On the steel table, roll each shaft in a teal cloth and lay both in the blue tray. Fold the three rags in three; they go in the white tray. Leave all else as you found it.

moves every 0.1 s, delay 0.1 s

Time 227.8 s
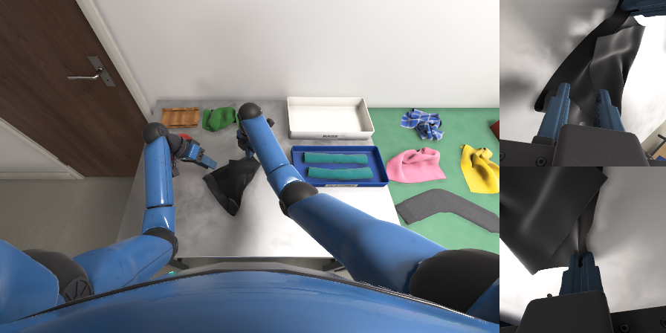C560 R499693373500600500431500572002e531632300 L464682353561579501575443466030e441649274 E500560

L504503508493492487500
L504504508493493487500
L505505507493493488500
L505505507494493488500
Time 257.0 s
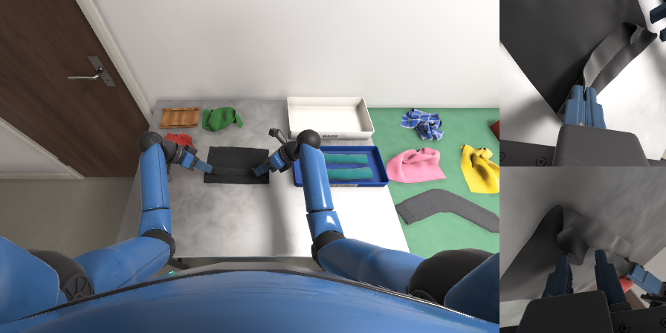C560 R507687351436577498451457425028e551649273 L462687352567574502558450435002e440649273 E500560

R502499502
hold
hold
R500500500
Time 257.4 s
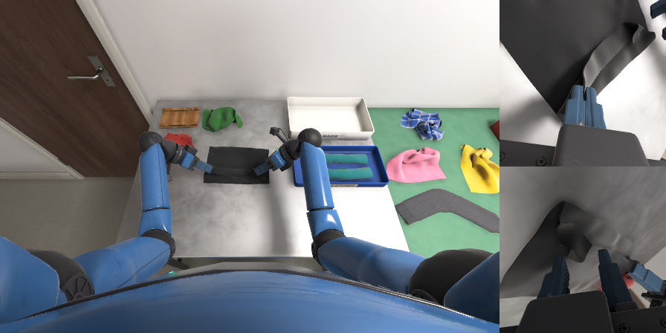C560 R508687352436577498451457424035e552649274 L462687352567574502558450435002e440649273 E500560

hold
R500500500501499499496
R498499500503498497500
R495498500504496495490
R493497500506494493500
R493496501507492492484
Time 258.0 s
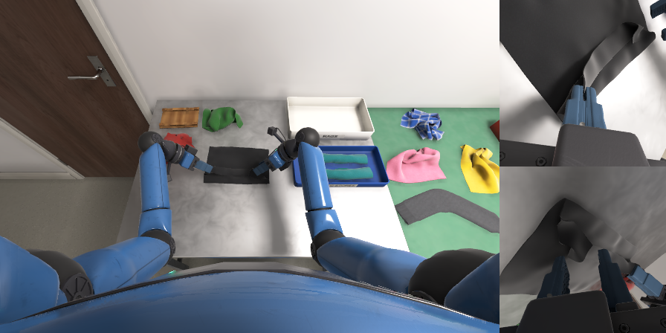C560 R507686352439580499452462421035e551649274 L462687352567574502558450435002e440649273 E500560

R493496501508492491500
R492497501508491490495
R491498501507491490500
R491497501507491490496
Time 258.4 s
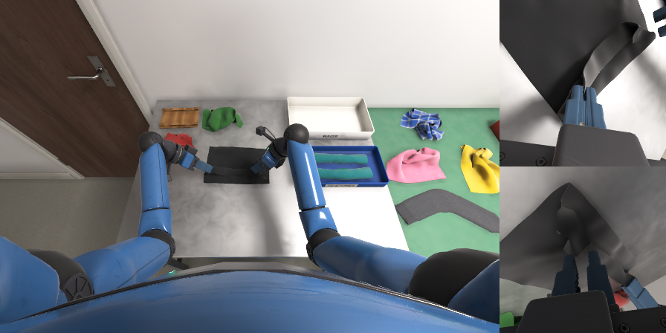C560 R504685352449586501457476413014e548649275 L462687352567574502558450435002e440649273 E500560

R492498501506491490500
R492500501505491490500
R491502500505491490500
R491503500505491490490
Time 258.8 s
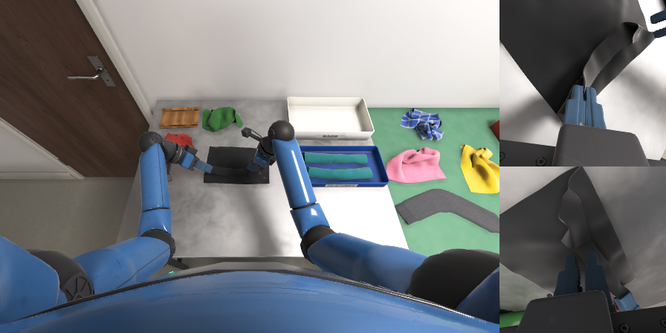C560 R500684353465593504469493405010e544648276 L462687352567574502558450435002e440649273 E500560

R491504501504491490500
R490504500504492490500
R491505500504492490500
R493506501503491490500
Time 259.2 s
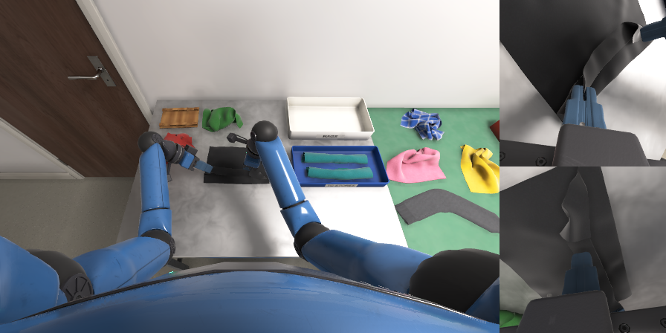C560 R496686353477597506480502402000e539647278 L462687352567574502558450435002e440649273 E500560

R496508501502491490500
R498511500501491489500
R499513501501492491500
R501512502501494493500
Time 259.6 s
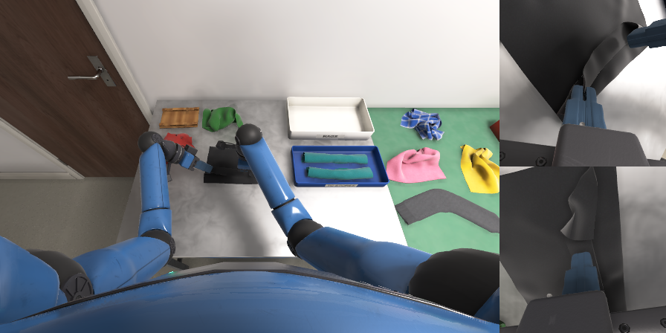C560 R493690354494599508497508400000e535645280 L462687352567574502558450435002e440649273 E500560

R505507502500496496500
R509502502
R514500503
R516500503
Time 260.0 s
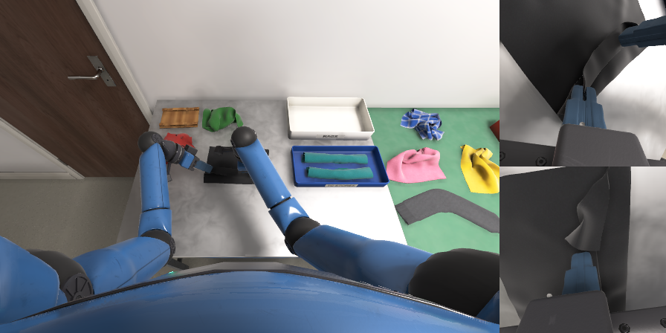C560 R495694354500600509504509400000e534644280 L462687352567574502558450435002e440649273 E500560

R517500503
R517500503
R515500504
R515500505
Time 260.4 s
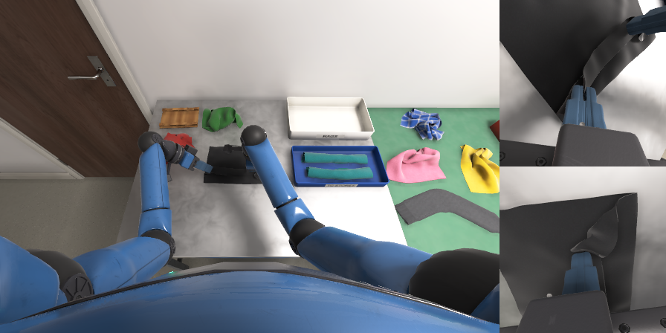C560 R502694356500600509504509400000e537645280 L462687352567574502558450435002e440649273 E500560

R515501505
R516501506
R515501506
R515501506
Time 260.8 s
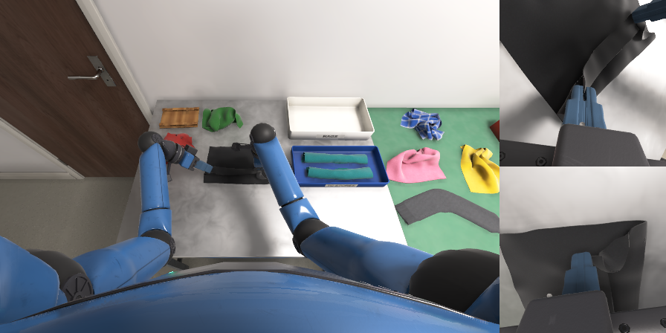C560 R509694358500600509504509400000e540646280 L462687352567574502558450435002e440649273 E500560

R514500506
R513500505
R510500504
R508500504
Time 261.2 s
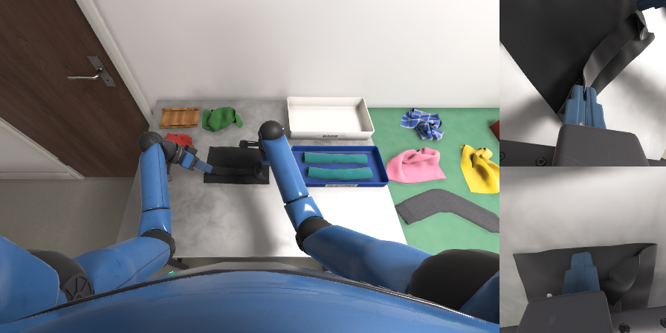C560 R515695361500600509504509400000e542646281 L462687352567574502558450435002e440649273 E500560

R505500502
hold
hold
hold
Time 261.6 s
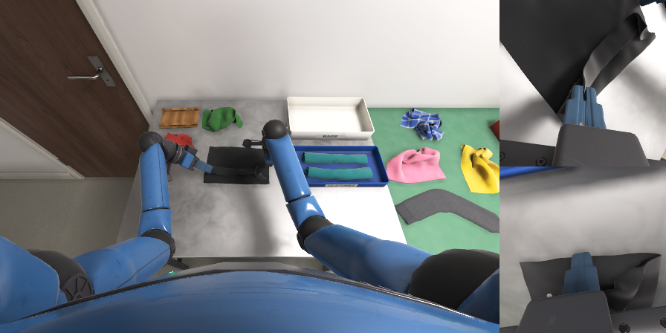C560 R518695362500600509504509400000e542645281 L462687352567574502558450435002e440649273 E500560

R498496499500496499500
R497492499500491499514
R497489498500487499508
R497487497499484499510
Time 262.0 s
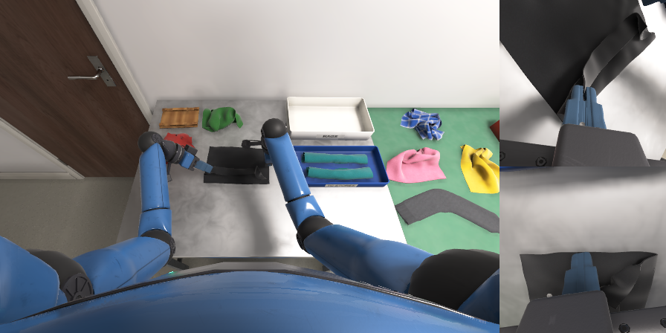C560 R517693362500600509510509401000e542645282 L462687352567574502558450435002e440649273 E500560

R496487497499483499500
R495488497499483499500
R495491497499484498500
R496493497499484498506
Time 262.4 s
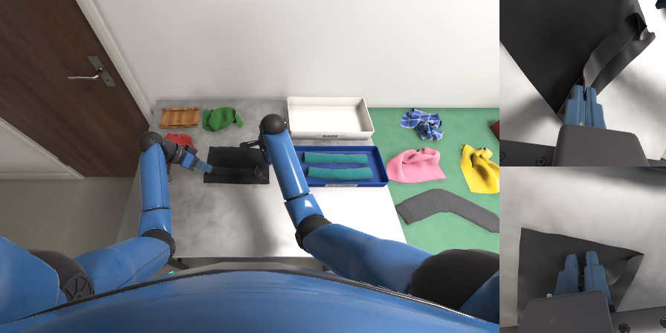C560 R515687361500600508538507408010e541645282 L462687352567574502558450435002e440649273 E500560

R496495497499485499500
R495496496499485499500
R494497496499485499500
R494497496500485499507
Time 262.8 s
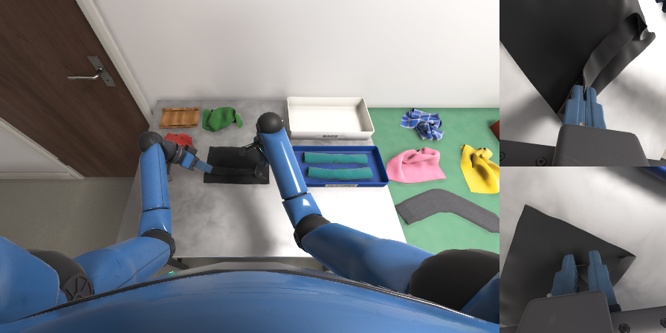C560 R513685359500600506559505419016e540645282 L462687352567574502558450435002e440649273 E500560

R494496496500485500500
R494497496499485500505
R494498496499485499500
R494498496499485499500
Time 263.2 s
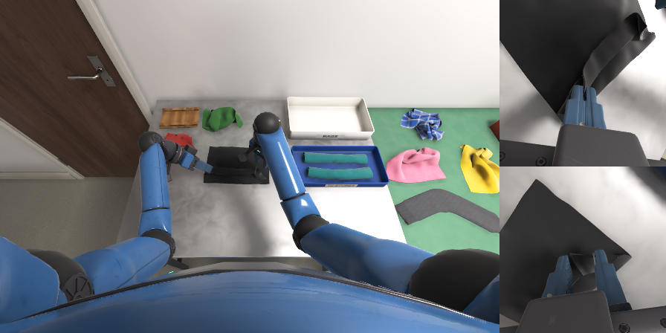C560 R511684357500600506576504436028e539645282 L462687352567574502558450435002e440649273 E500560

R494498496499485499500
R493498496499485499500
R493500496499486499500
R493502496498485500500
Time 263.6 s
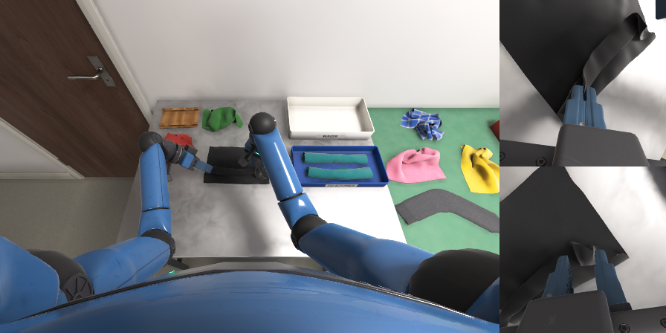C560 R508683356500600504589502455028e538645282 L462687352567574502558450435002e440649273 E500560

R493505496497485500500
R493507497497487500500
R495505498498492500500
hold
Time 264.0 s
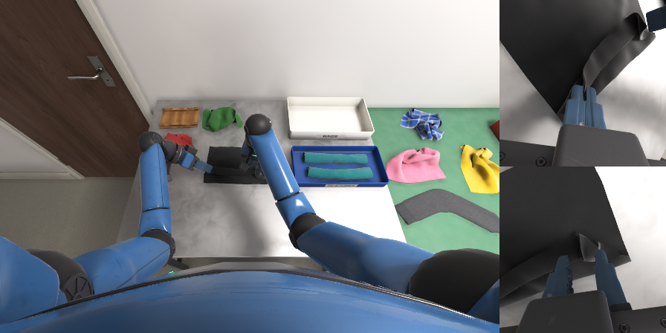C560 R505686354500600500597500474028e537644283 L462687352567574502558450435002e440649273 E500560

R500500500
hold
R501501500
R501506500
R500512500
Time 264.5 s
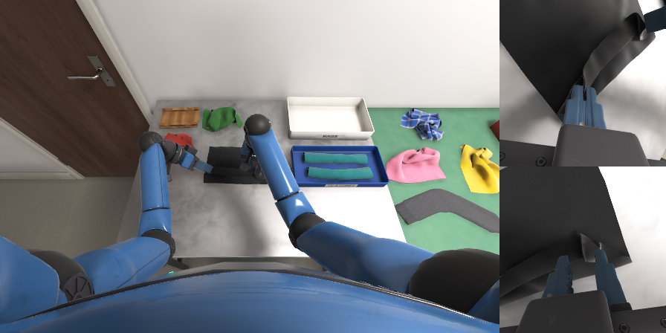C560 R504686354500600500597500475028e537644283 L462687352567574502558450435002e440649273 E500560

R500513500
R500511499
R500506499
hold
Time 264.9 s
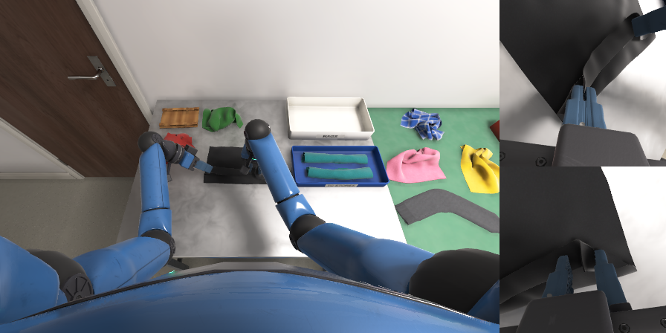C560 R505691354500600500597500475028e537644282 L462687352567574502558450435002e440649273 E500560

hold
R500500500500500500494
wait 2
R500500500500500500504
hold
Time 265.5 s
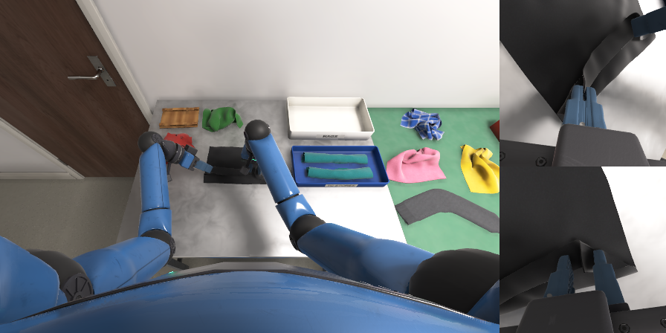C560 R505692354500600500597500475022e537644282 L462687352567574502558450435002e440649273 E500560

hold
R500499500500500500487
hold
hold
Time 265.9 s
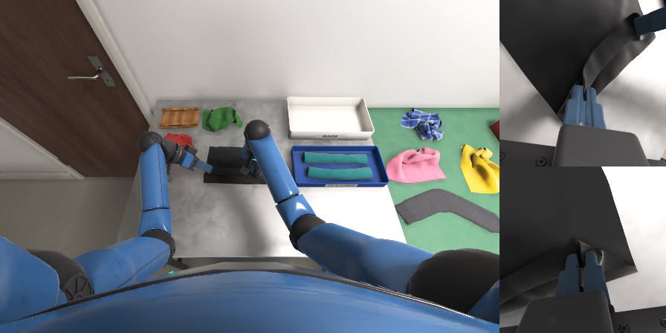C560 R505692354500600500597500475008e537644282 L462687352567574502558450435002e440649273 E500560

hold
R501500500500500500492
hold
hold
hold
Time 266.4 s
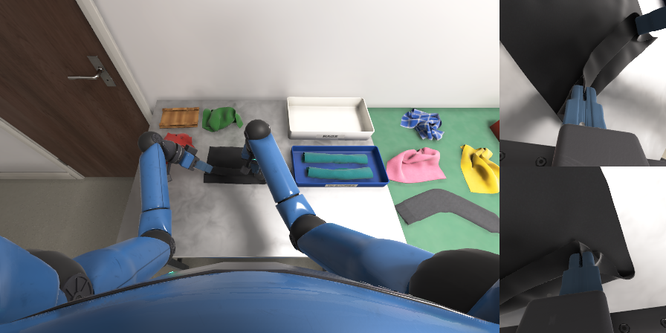C560 R505692354500600500597500475002e537644282 L462687352567574502558450435002e440649273 E500560

hold
R502496499501497504500 L500498500
R504491498501494509500 L500497500499500500500
R506489498500492512500 L500496501499499500500
R507489498501491513500 L501495501499499500500
